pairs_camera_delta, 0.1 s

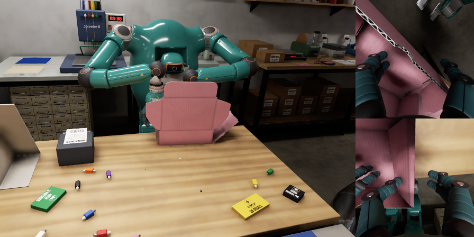R -98 19 1134, -6 92 39, -97 4 -23, 53, tips 0 -35 145, 12 35 146, -12 35 146. L 48 34 1214, -4 90 44, 59 -33 73, 111, tips 0 64 145, 12 -64 147, -12 -63 147. Base. Camera 564, 5 -90 -43

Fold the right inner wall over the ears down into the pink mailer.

R: position x=+1 y=+11 z=+3 rotation rx=+0.8 ry=+0.0 rz=+0.1 grip=-3 thumb thumb_x=+0 thumb_y=-5 thumb_z=+1 index index_x=+0 index_y=+2 index_z=+1 middle middle_x=+0 middle_y=+2 middle_z=+1 | L: position x=+2 y=+6 z=+5 rotation rx=+2.0 ry=+0.7 rz=-1.3 grip=-4 thumb thumb_x=+0 thumb_y=+0 thumb_z=+0 index index_x=+0 index_y=+6 index_z=+2 middle middle_x=+0 middle_y=+1 middle_z=+1 | base forward=+0 left=+0 turn_left=+0.0
